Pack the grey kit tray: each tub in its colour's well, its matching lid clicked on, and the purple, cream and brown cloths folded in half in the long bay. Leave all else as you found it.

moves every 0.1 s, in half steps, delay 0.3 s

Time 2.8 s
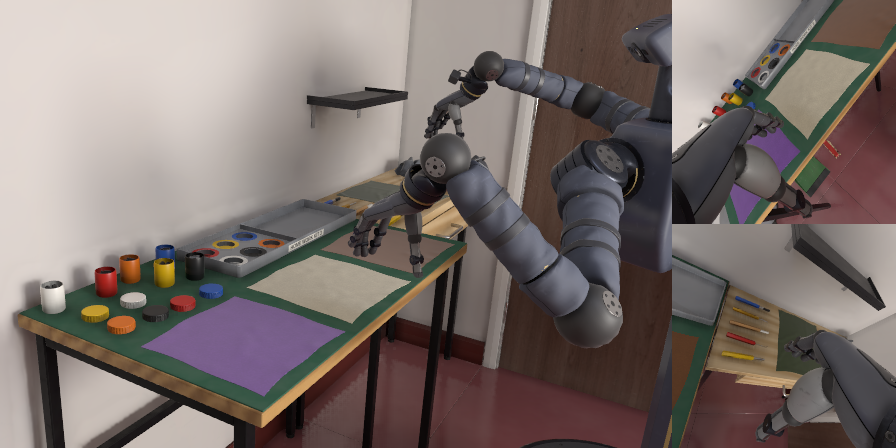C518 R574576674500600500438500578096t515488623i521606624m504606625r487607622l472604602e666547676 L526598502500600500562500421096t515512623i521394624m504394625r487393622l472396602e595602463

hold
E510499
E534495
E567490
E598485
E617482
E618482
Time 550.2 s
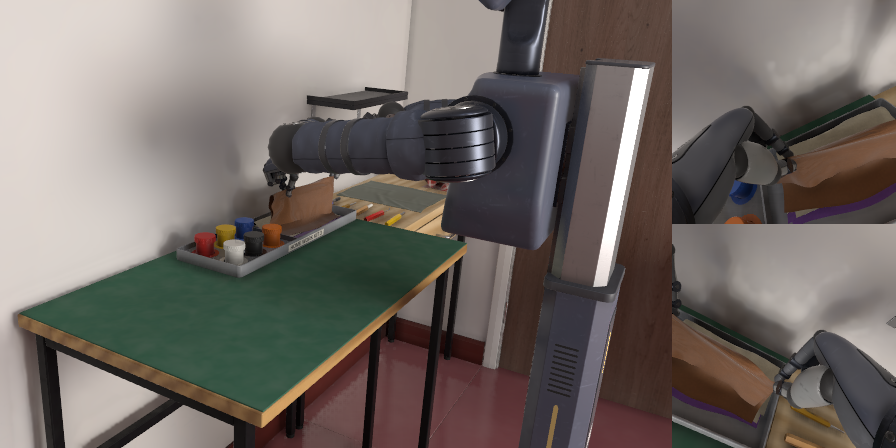C518 R503605680476596488414485549000t514541624i517551626m507545563r490543556l478542551e615553661 L472609643506596529586510450000t515463625i517449625m506455563r490457556l478458551e482560535

R508500494 L508502492
L505502496
R502500499
hold
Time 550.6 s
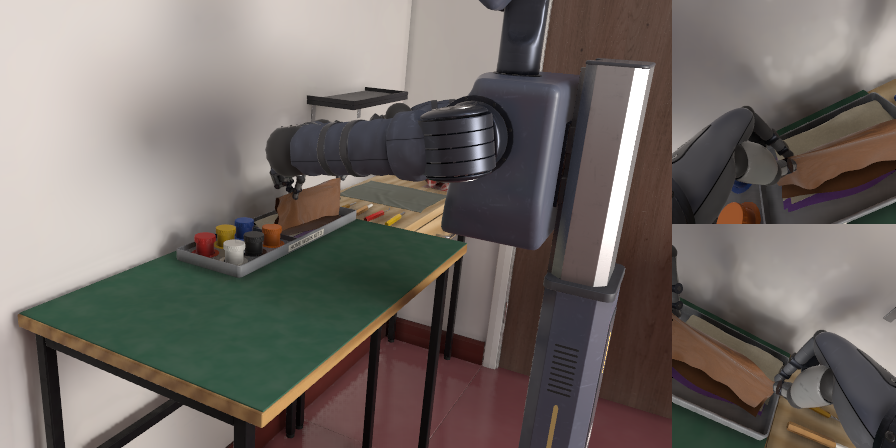C518 R507606678476596488414484549000t514541624i517551626m507545563r490543556l478542551e619552661 L476610640505596529586510450000t515463625i517449625m506455563r490457556l478458551e481561534

hold
hold
hold
hold
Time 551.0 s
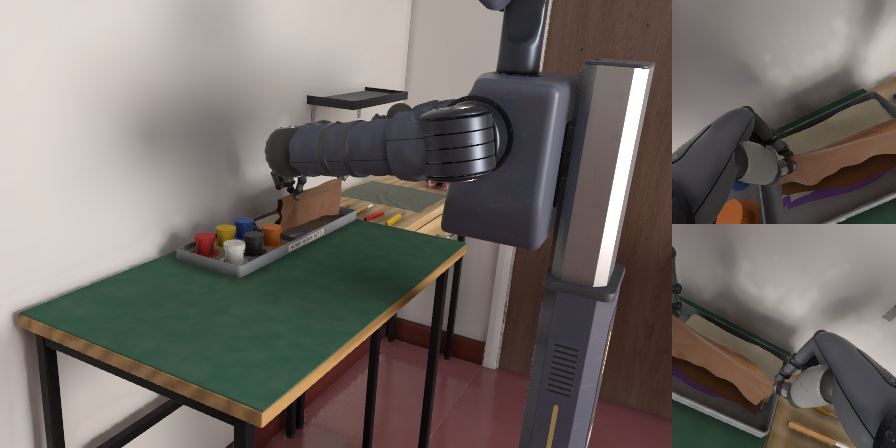C518 R508606677476596488414485549000t514541624i517551626m507545563r490543556l478542551e619552661 L476610640506596529586510450000t515463625i517449625m506455563r490457556l478458551e481561534

hold
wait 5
L500496500
L502492499
R500498500 L501488497
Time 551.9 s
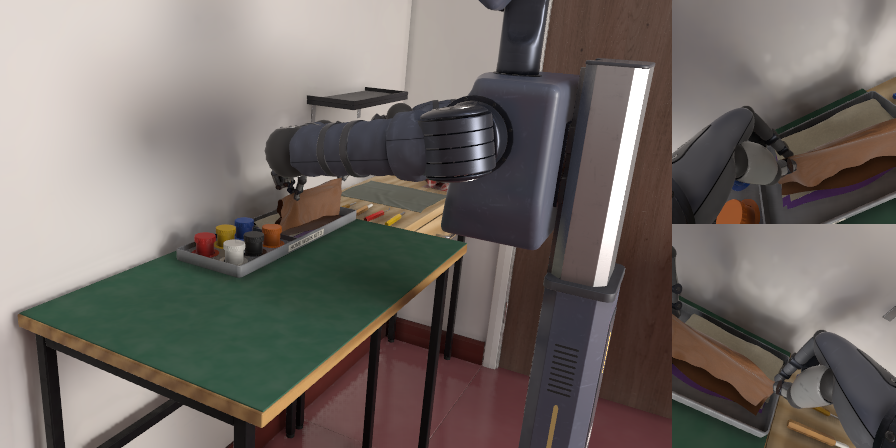C518 R508606677476596488414485549000t514541624i517551626m507545563r490543556l478542551e619552661 L476610640506596529586510450000t515463625i517449625m506455563r490457556l478458551e481561534

R500496500 L501486497
L501482497
R500496500 L504480498e496482502
R501496502 L505480496
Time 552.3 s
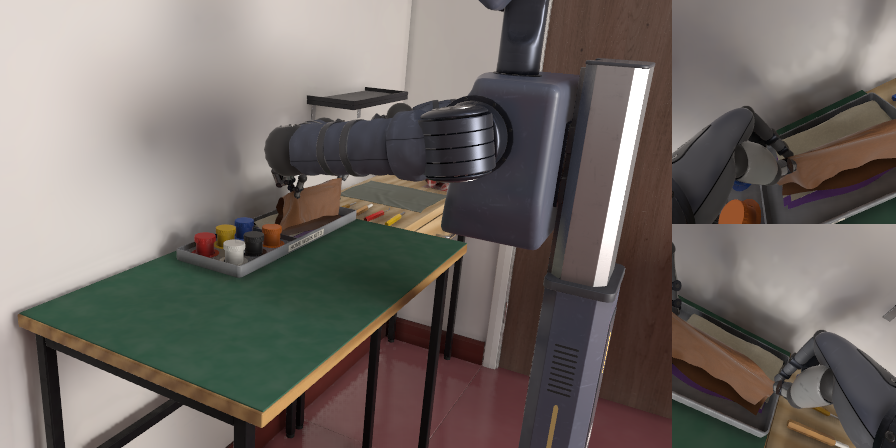C518 R508605678476596488414485549000t514541624i517551626m507545563r490543556l478542551e619552661 L477608640506596529586510450000t515463625i517449625m506455563r490457556l478458551e480561534

R501496502 L507480495
R501496502 L508482494
R500496500 L511486491
L515490489
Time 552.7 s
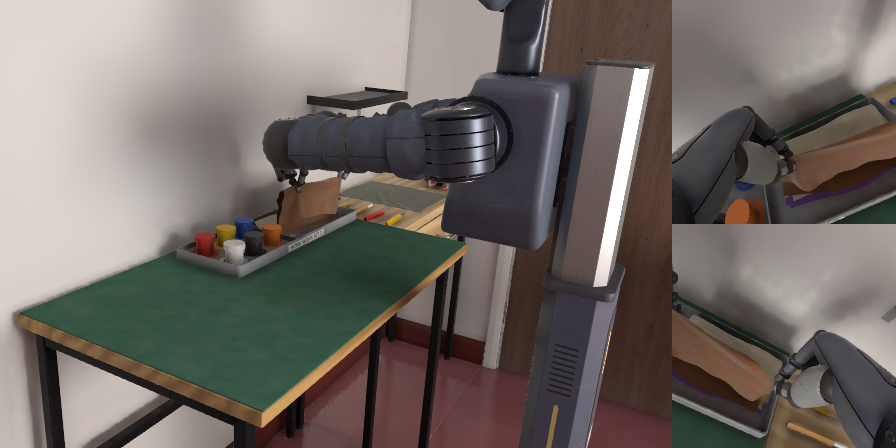C518 R508605678476596488414485549000t514541624i517551626m507545563r490543556l478542551e619552661 L478604639506596529586510450000t514463625i517449625m506455563r490457556l478458551e479558533

R500498500 L517494489
L515496489
L511498491
L510500492
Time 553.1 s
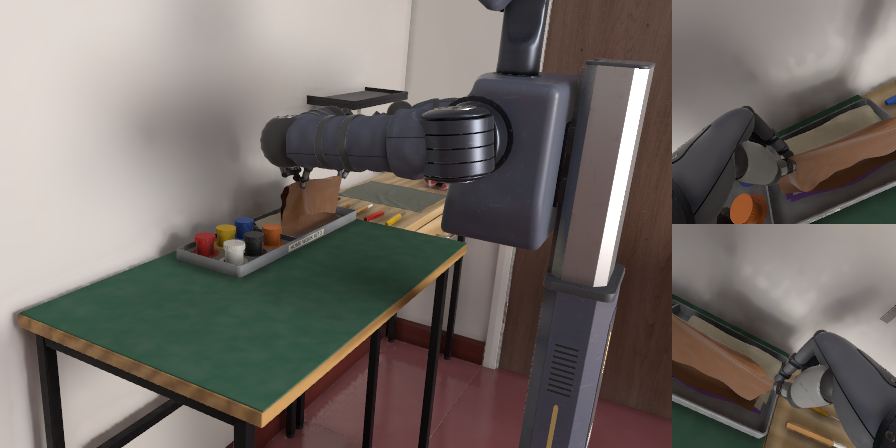C518 R508604678476596488414485549000t514541624i517551626m507545563r490543556l478542551e619552661 L481601637505596529586510450000t514463625i517449625m506455563r490457556l478458551e478557532

L507500495
L504500498
L502500499
hold
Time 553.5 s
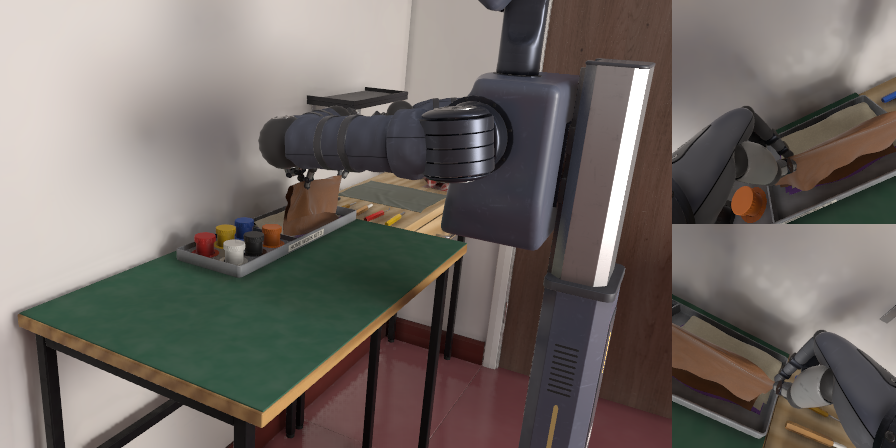C518 R508604678476596488414485549000t514541624i517551626m507545563r490543556l478542551e619552661 L483601636505596529586510450000t514463625i517449625m506455563r490457556l478458551e478557532

hold
hold
hold
hold
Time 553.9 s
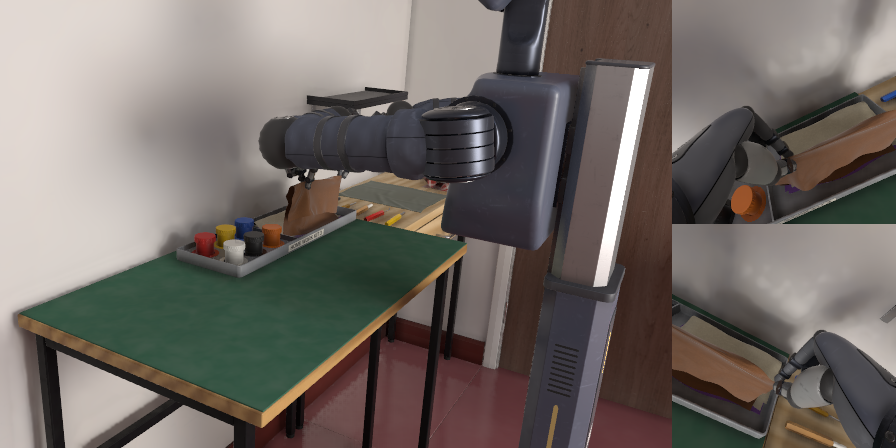C518 R508604678476596488414485549000t514541624i517551626m507545563r490543556l478542551e619552661 L483601636506596529586510450000t514463625i517449625m506455563r490457556l478458551e478557532

L498502501
L498504501
R500502500 L496506502
R503502501 L494508502
R502502499 L491510504
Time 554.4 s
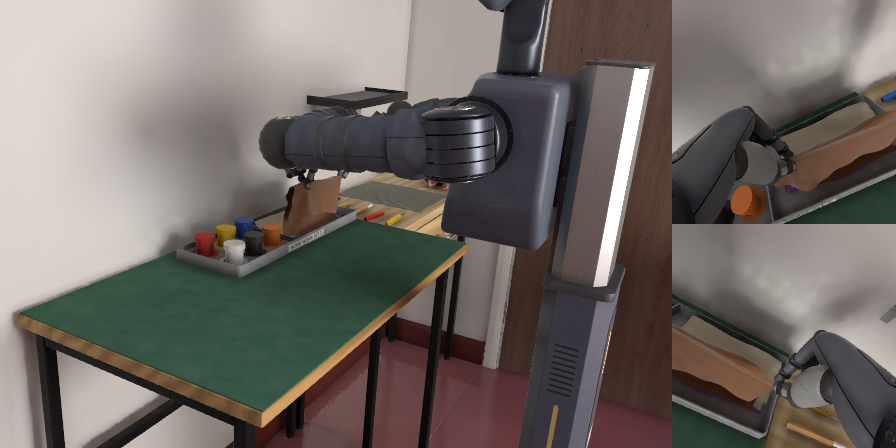C518 R508604678476596488414485549000t514541624i517551626m507545563r490543556l478542551e619552661 L483602636506596529586510450000t514463625i517449625m506455563r490457556l478458551e478557532

R502502499 L491512504
L491514504
R502502499 L491514504
R502502499 L489514505
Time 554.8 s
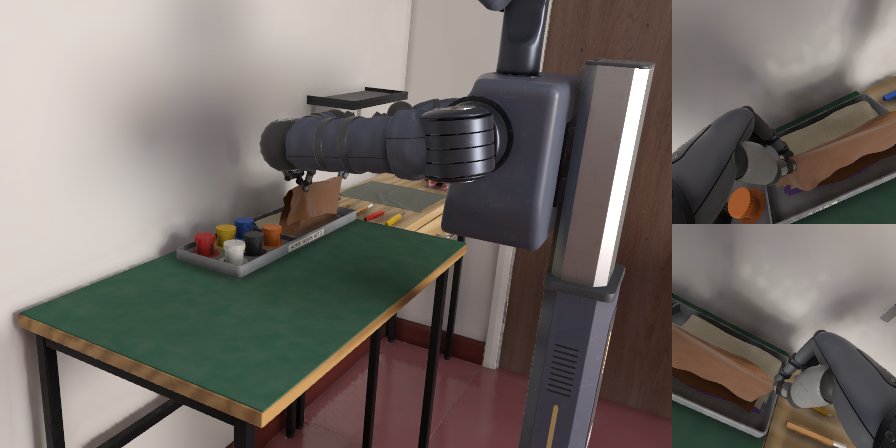C518 R508605678476596488414485549000t514541624i517551626m507545563r490543556l478542551e620552660 L482604637506596529586510450000t514463625i517449625m506455563r490457556l478458551e478558532

R502502499 L492514506
R500502500 L493512505
R501502497 L494510502
L496508502
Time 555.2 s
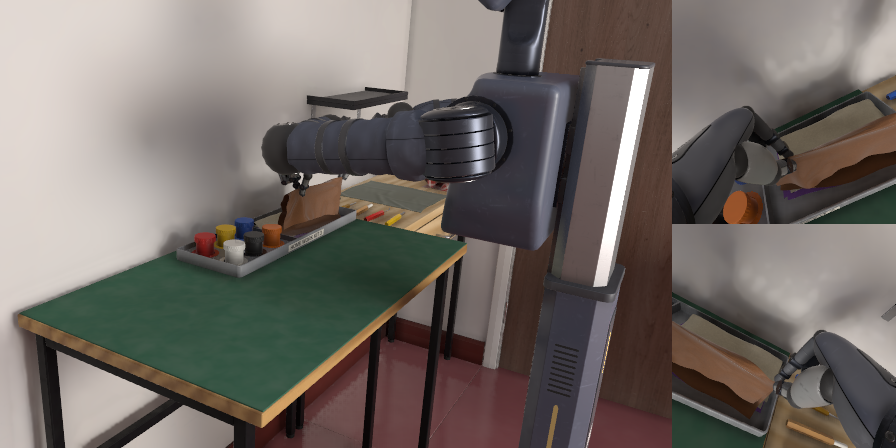C518 R508605678476596488414485549000t514541624i517551626m507545563r490543556l478542551e620552660 L479607638506596529586510450000t514463625i517449625m506455563r490457556l478458551e479560533

hold
R500500500 L500502500
hold
hold
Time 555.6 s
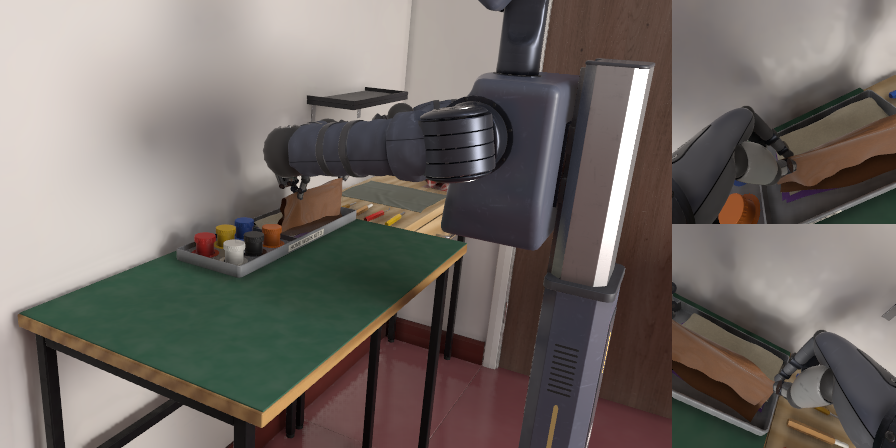C518 R508606677476596488414485549000t514541624i517551626m507545563r490543556l478542551e620552660 L479609639506596529586510450000t514463625i517449625m506455563r490457556l478458551e480561533

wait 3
R502502499 L500500500
R502504499 L498502501
R502506499 L498504501
R501508497 L496506502
R501512497 L494508502e502496504
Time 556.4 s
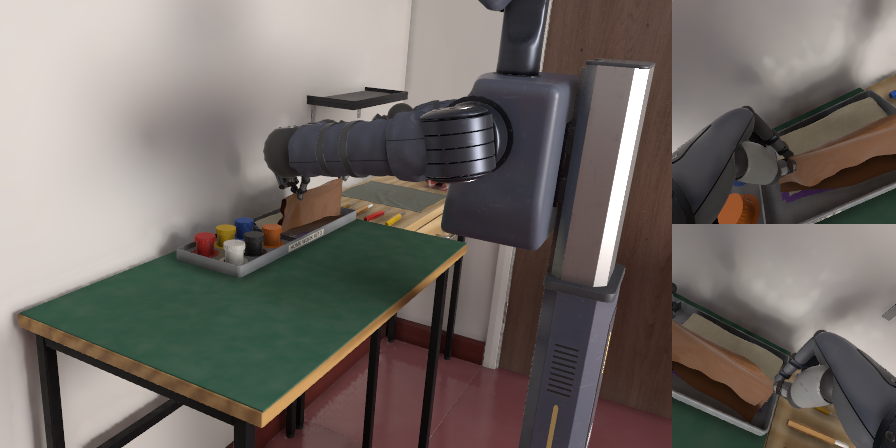C518 R509606677476596488414485549000t514541624i517551626m507545563r490543556l478542551e620552660 L479610639506596529586510450000t514463625i517449625m506455563r490457556l478458551e480561533

R501514497 L493510503
R500512500 L491508504
R500510500 L493508505
R498508501 L494506502
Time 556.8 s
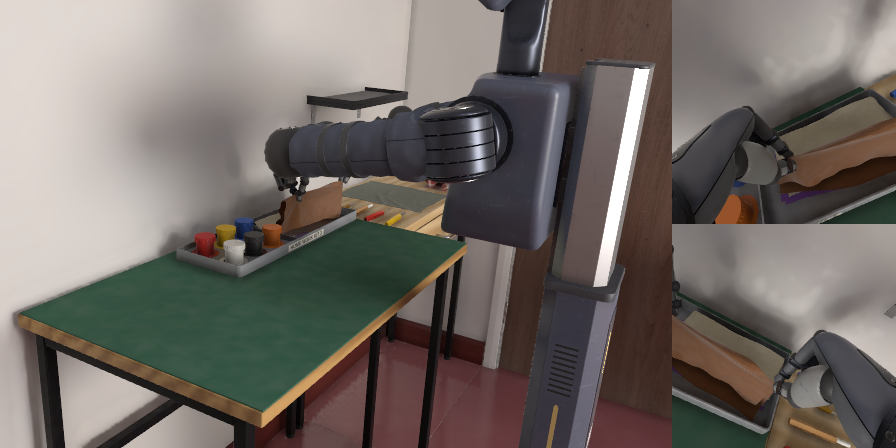C518 R509608677476596488414485549000t514541624i517551626m507545563r490543556l478542551e620553660 L478611639506596529586510450000t514463625i517449625m506455563r490457556l478458551e480561534

L496504500
L497502499
R500500500
hold
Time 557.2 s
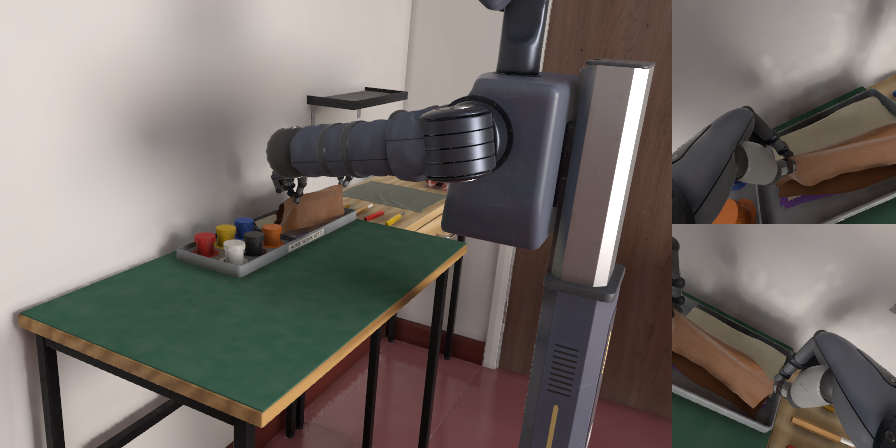C518 R509610677476596488414485549000t514541624i517551626m507545563r490543556l478542551e620553660 L477613641506596529586510450000t514463625i517449625m506455563r490457556l478458551e481562534

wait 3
R502496499 L502498499
R502492499 L502494499
R502490499 L501490497
R502488499 L503490497
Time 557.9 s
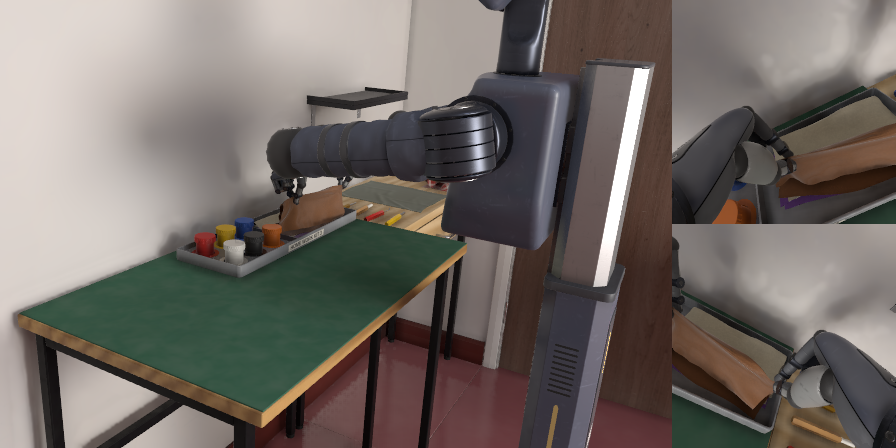C518 R508610677476596488414485549000t514541624i517551626m507545563r490543556l478542551e619553660 L476613641506596529586510450000t514463625i517449625m506455563r490457556l478458551e481562534

R503484497 L505488496
R505482496 L505486496
R508484494 L507486495
R512486493 L509490496
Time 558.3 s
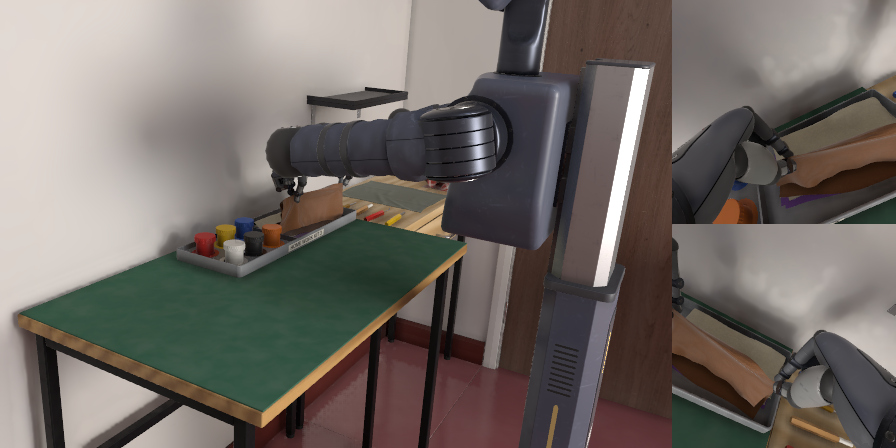C518 R509609677476596488414485549000t514541624i517551626m507545563r490543556l478542551e620553660 L477611640506596529586510450000t514463625i517449625m506455563r490457556l478458551e481561534

R514490492 L509494496
R512494493 L507494497
R508496494 L506496498
R505496496 L503498497
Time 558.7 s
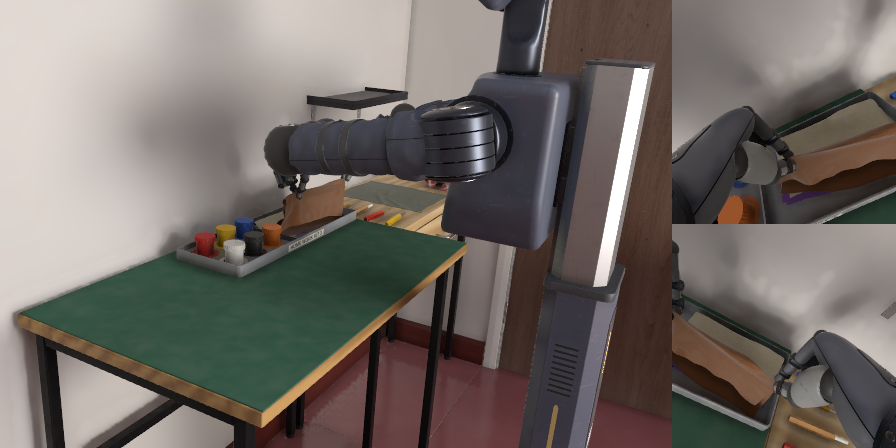C518 R510605676476596488414485549000t514541624i517551626m507545563r490543556l478542551e622551660 L478609639506596529586510450000t514463625i517449625m506455563r490457556l478458551e480560533

hold
hold
L500500500
hold
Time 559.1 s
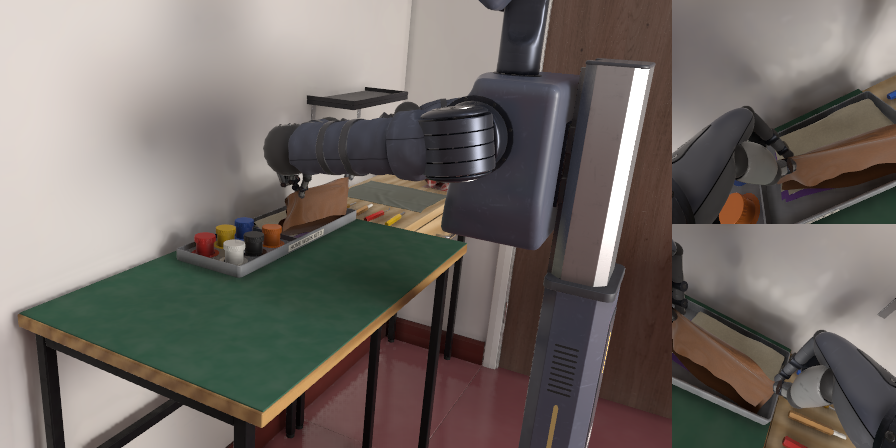C518 R512604675476596488414485549000t514541624i517551626m507545563r490543556l478542551e624551659 L480608639506596529586510450000t514463625i517449625m506455563r490457556l478458551e480560533

hold
R502500499
hold
hold
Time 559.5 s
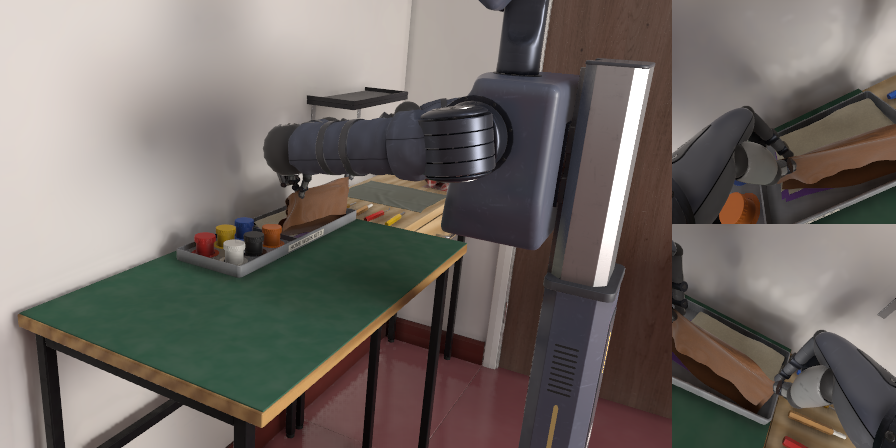C518 R512604675476596488414485549000t514541624i517551626m507545563r490543556l478542551e624551659 L480608639506596529586510450000t514463625i517449625m506455563r490457556l478458551e480560533

R500500500
hold
hold
hold
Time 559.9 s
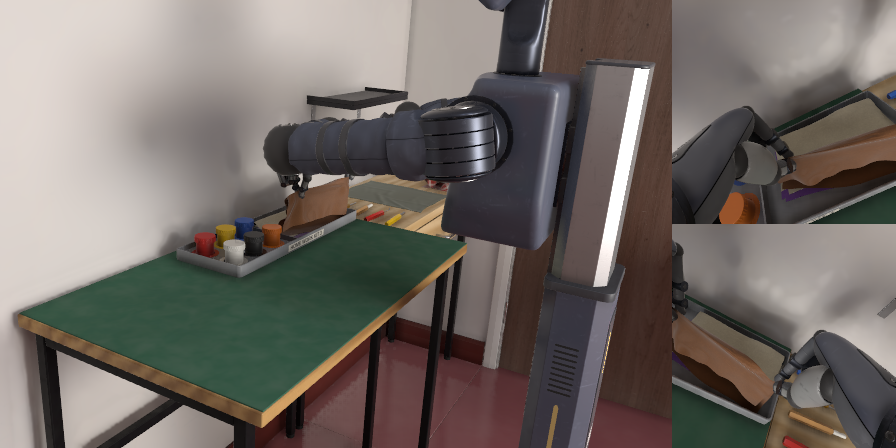C518 R513604675476596488414485549000t514541624i517551626m507545563r490543556l478542551e624550659 L480608639506596529586510450000t514463625i517449625m506455563r490457556l478458551e480560533

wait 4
L500494500
L499488498
L499482498
L501478497
L502472499
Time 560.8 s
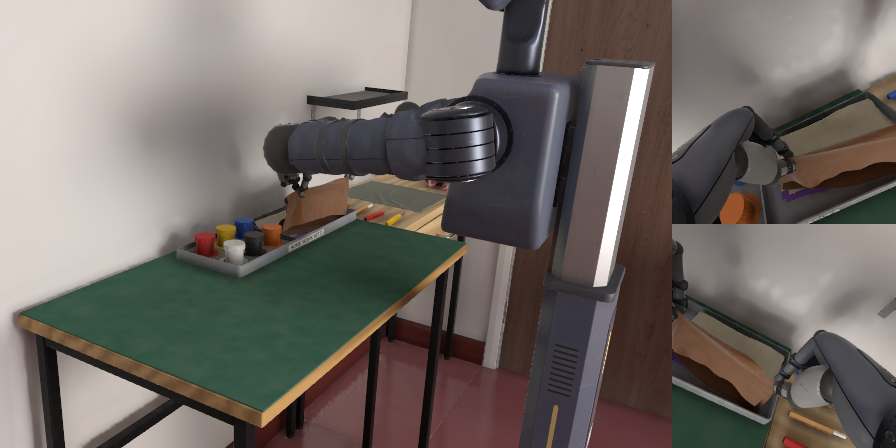C518 R513604675476596488414485549000t514541624i517551626m507545563r490543556l478542551e624551659 L480607639506596529586510450000t514463625i517449625m506455563r490457556l478458551e480560533

L502468499
L504466498e496476502
R500500500 L507466495
R498500501 L510468494
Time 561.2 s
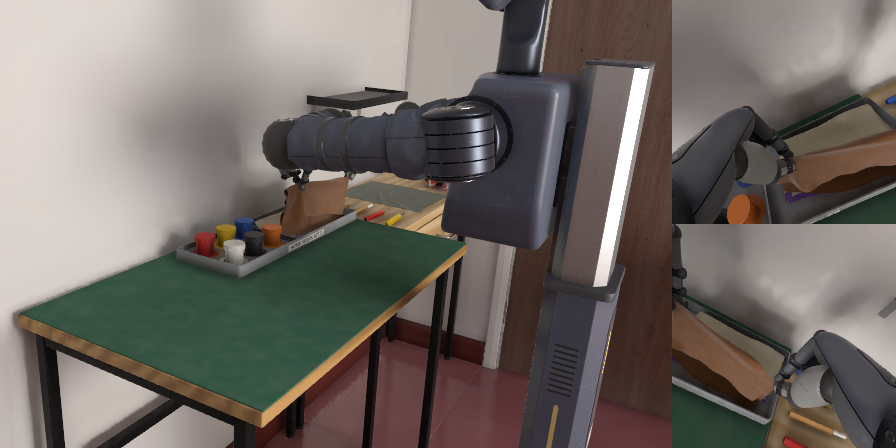C518 R513604675476596488414485549000t514541624i517551626m507545563r490543556l478542551e624551659 L480602639506596529586510450000t514463625i517449625m506455563r490457556l478458551e479558533

L514470492
L517474489
R500500500 L521480487
L522488486
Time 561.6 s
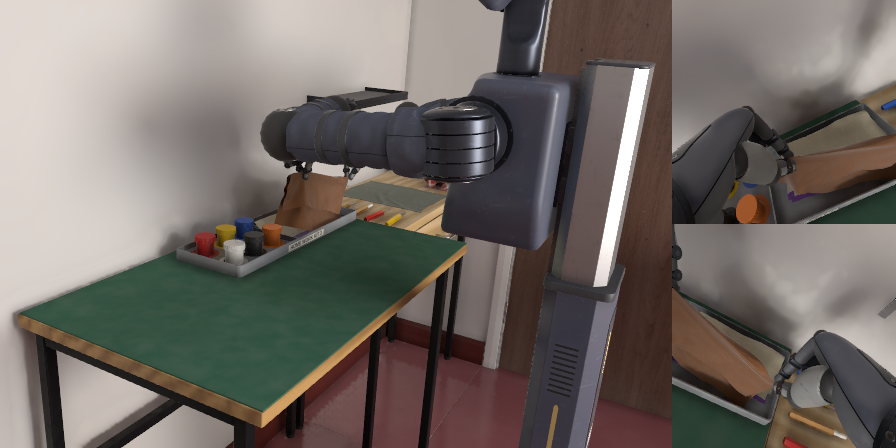C518 R512604675476596488414485549000t514541624i517551626m507545563r490543556l478542551e624551659 L482595638506596529586510450000t514463625i517449625m506455563r490457556l478458551e478554533

R500500500 L518494486
L515498489
L510500494
L507500495
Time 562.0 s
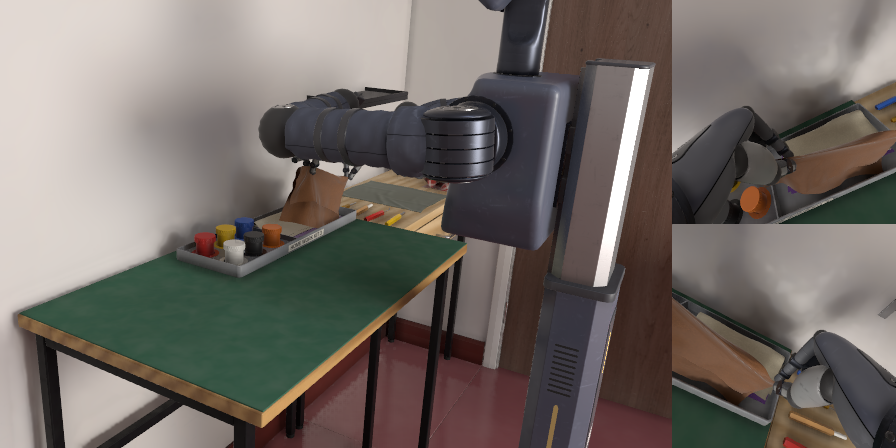C518 R512604675476596488414485549000t514541624i517551626m507545563r490543556l478542551e624551659 L486592635505595529586510450000t514463625i517449625m506455563r490457556l478458551e478552532

hold
hold
hold
hold
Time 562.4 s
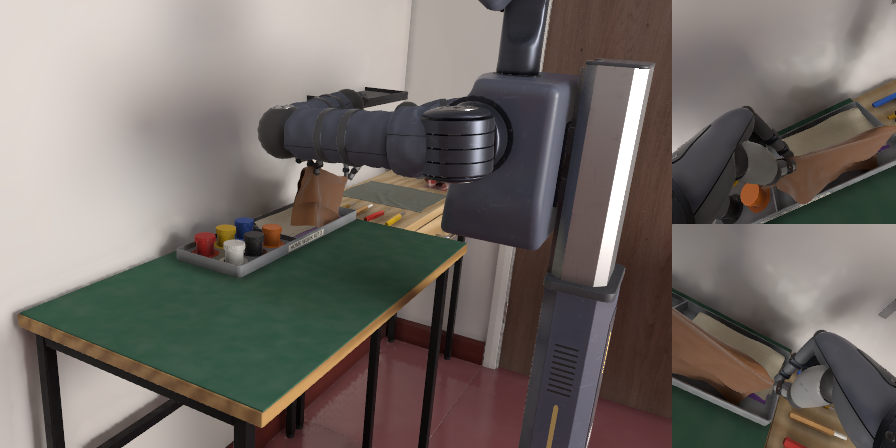C518 R512604675476596488414485549000t514541624i517551626m507545563r490543556l478542551e624551659 L488592634505596529586510450000t514463625i517449625m506455563r490457556l478458551e477552532

hold
hold
hold
hold
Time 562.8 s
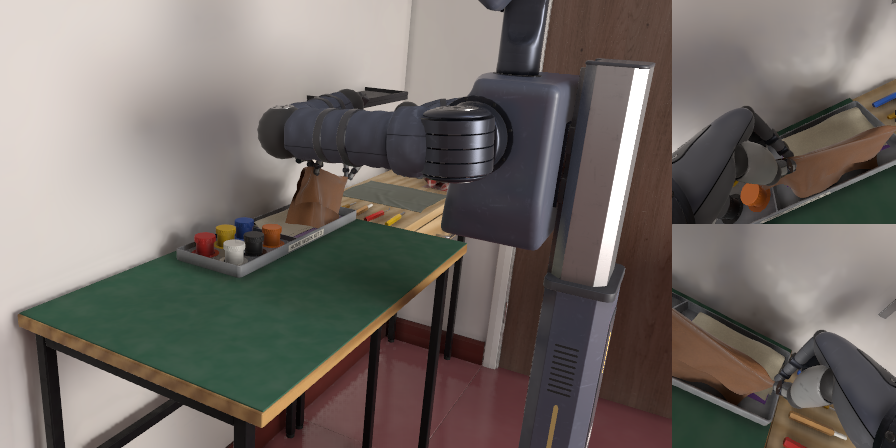C518 R512604675476596488414485549000t514541624i517551626m507545563r490543556l478542551e624551659 L488592634506596529586510450000t514463625i517449625m506455563r490457556l478458551e477552532

hold
hold
hold
R497498503 L498500501
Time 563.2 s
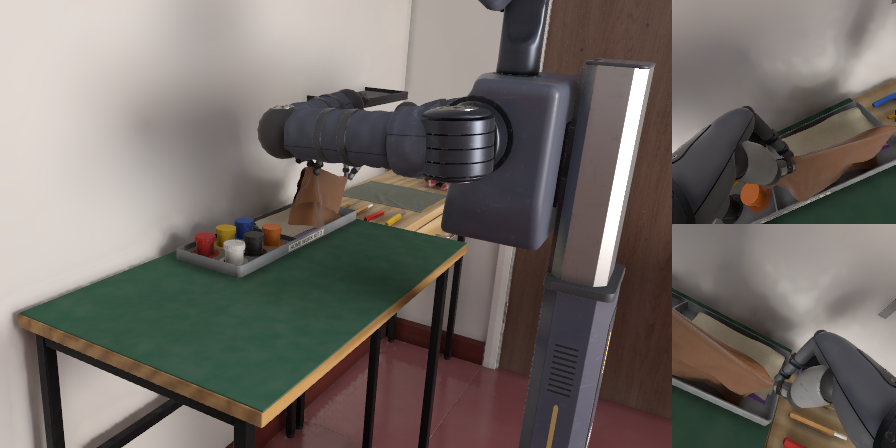C518 R512604675476596488414485549000t514541624i517551626m507545563r490543556l478542551e624551659 L488592634506596529586510450000t514463625i517449625m506455563r490457556l478458551e477552532

R493498505 L496500502
R490498506 L496500502
R486496508 L494502500
R483494511 L492504501
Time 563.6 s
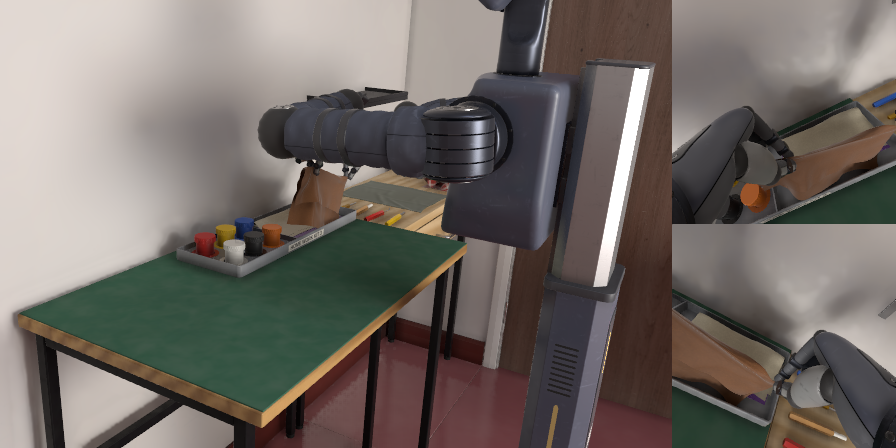C518 R512604675476596488414485549000t514541624i517551626m507545563r490543556l478542551e624551659 L488592634506596529586510450000t514463625i517449625m506455563r490457556l478458551e477552532

R481494512 L490508502
R489498509 L492514501e500502500
R496502506 L496522500e500504500
R501504502 L497524499
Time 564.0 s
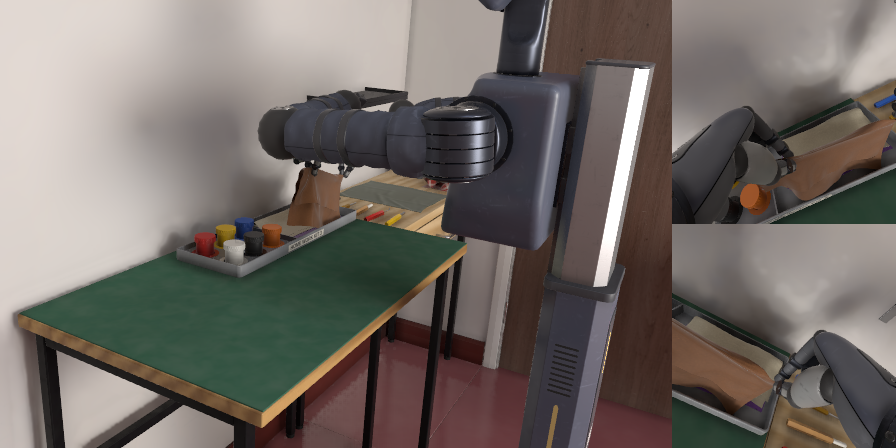C518 R508603677476596488414485549000t514541624i517551626m507545563r490543556l478542551e621552660 L487593635506596529586510450000t514463625i517449625m506455563r490457556l478458551e477553532

L499524498
R503502501 L497522499
R502502499 L497518499
R502502499 L497512499
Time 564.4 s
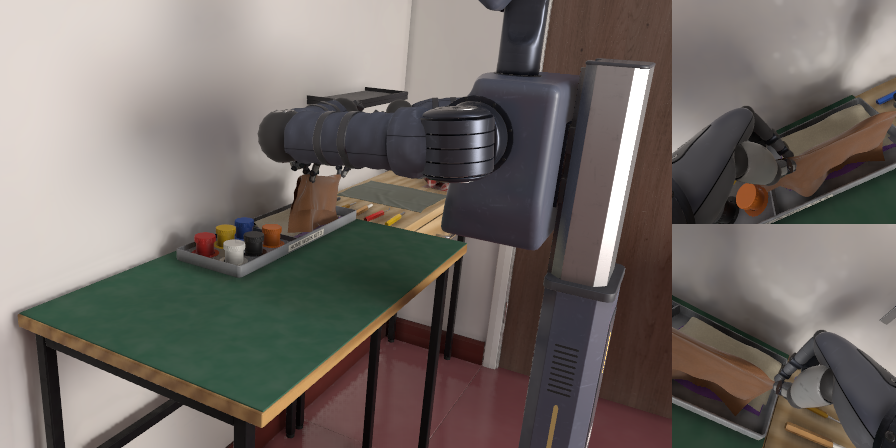C518 R507603678476596488414485549000t514541624i517551626m507545563r490543556l478542551e619552661 L486597635506596529586510450000t514463625i517449625m506455563r490457556l478458551e477554532

R502502499 L499508498
L500506500
L500502500
hold
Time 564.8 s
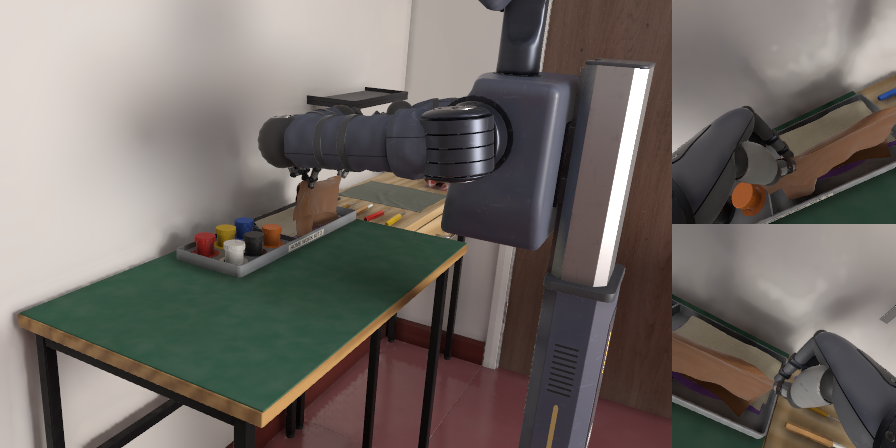C518 R508604678476596488414485549000t514541624i517551626m507545563r490543556l478542551e619552661 L485601635506596529586510450000t514463625i517449625m506455563r490457556l478458551e478556531

hold
hold
hold
hold
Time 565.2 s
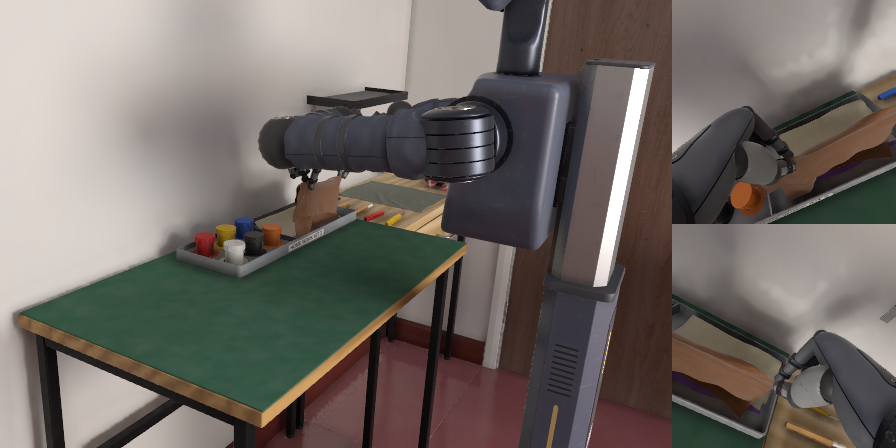C518 R508604678476596488414485549000t514541624i517551626m507545563r490543556l478542551e619552660 L485601635506596529586510450000t514463625i517449625m506455563r490457556l478458551e478557531

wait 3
R500496500 L497498499
R500492500 L496498502
R502486499 L494498502
R502482499 L493496503
R500478500 L487494505
R498478501 L484494509
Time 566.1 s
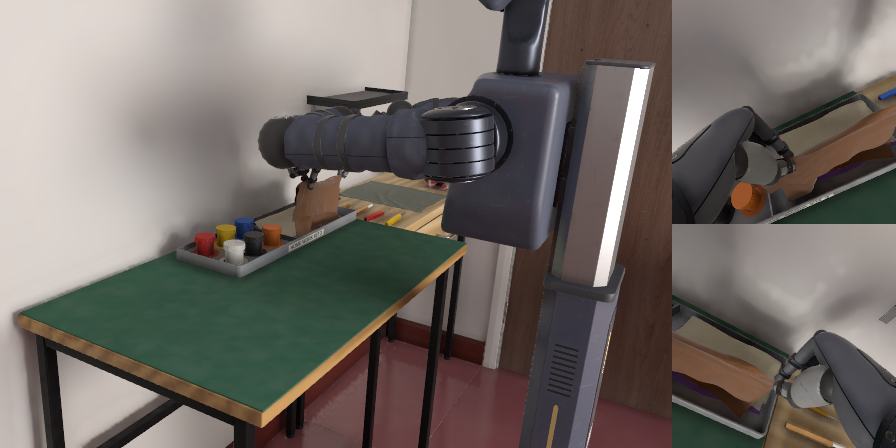C518 R508603678476596488414485549000t514541624i517551626m507545563r490543556l478542551e619552661 L485601635506596529586510450000t514463625i517449625m506455563r490457556l478458551e478557531

R498484501 L484496509
R498490501 L486496508
R496494502 L490498506
L491498504
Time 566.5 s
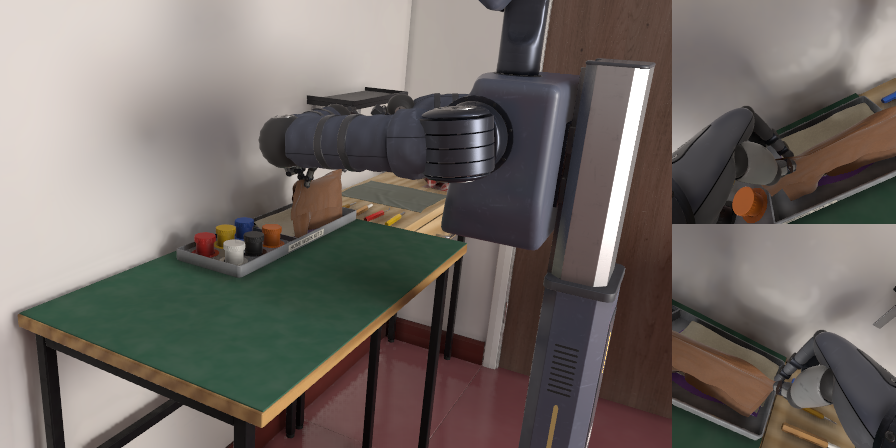C518 R508599678476596488414485549000t514541624i517551626m507545563r490543556l478542551e620551660 L482600636506596529586510450000t514463625i517449625m506455563r490457556l478458551e478556532

R498498501
R500498500
Re498494501
hold
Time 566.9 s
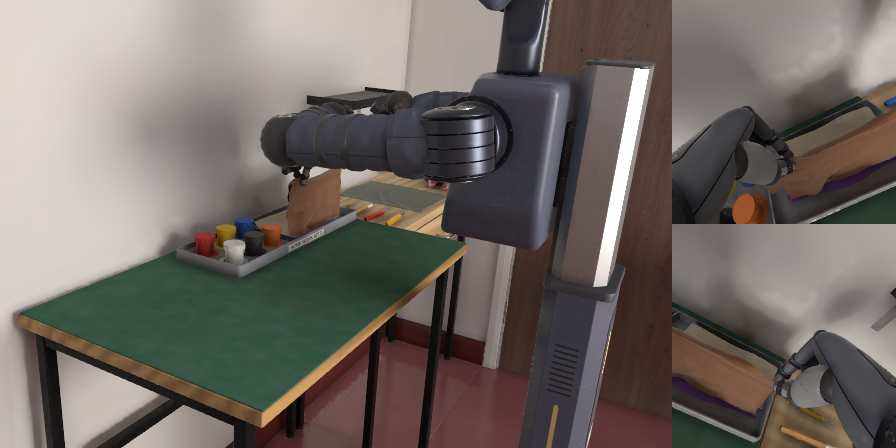C518 R507598678476596488414485549000t514541624i517551626m507545563r490543556l478542551e619551661 L480600638506596529586510450000t514463625i517449625m506455563r490457556l478458551e478556533

hold
hold
L500500500
hold
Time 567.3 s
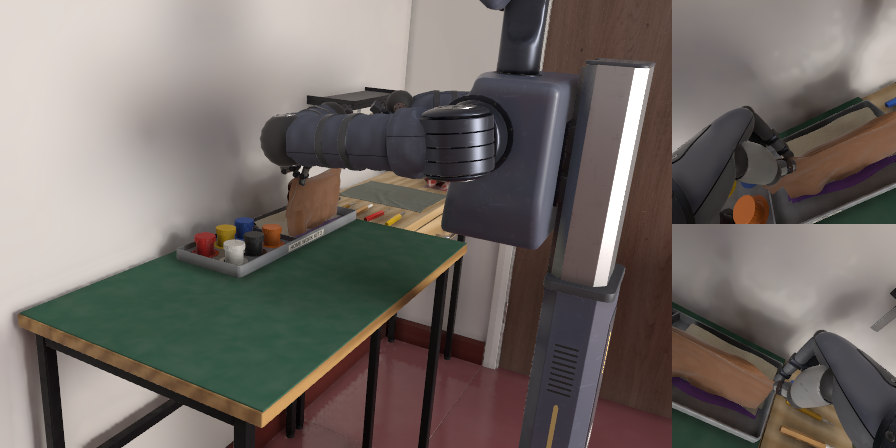C518 R507598678476596488414485549000t514541624i517551626m507545563r490543556l478542551e619551661 L480600638506596529586510450000t514463625i517449625m506455563r490457556l478458551e478556533

hold
hold
hold
hold
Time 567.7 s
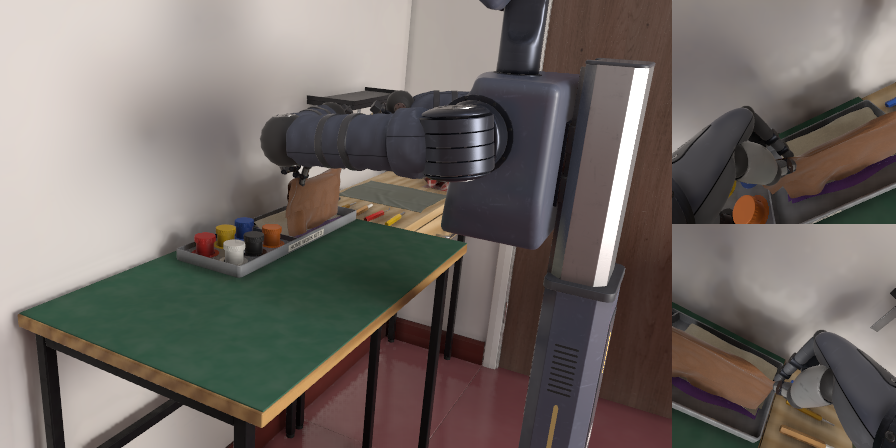C518 R507598679476596488414485549000t514541624i517551626m507545563r490543556l478542551e619551661 L480600638506596529586510450000t514463625i517449625m506455563r490457556l478458551e479556533

hold
hold
hold
R498500501
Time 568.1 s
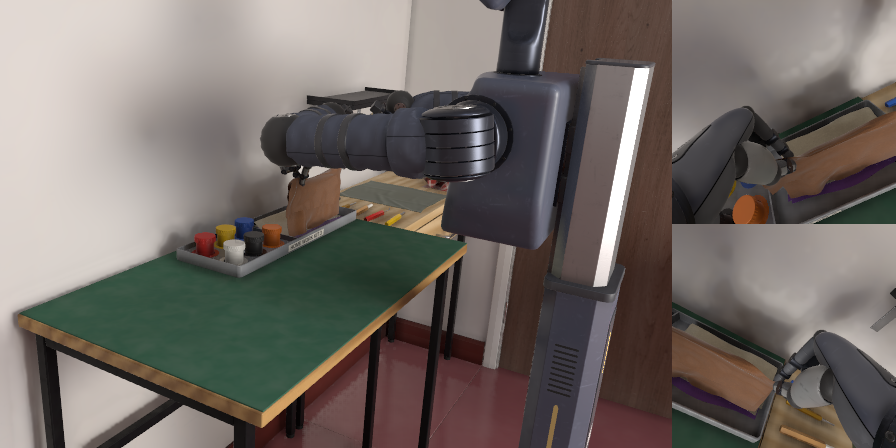C518 R507598678476596488414485549000t514541624i517551626m507545563r490543556l478542551e619551661 L480600638506596529586510450000t514463625i517449625m506455563r490457556l478458551e479556533

R494502502
R491504504 L498502501
R490506506
R490510506 L498508501
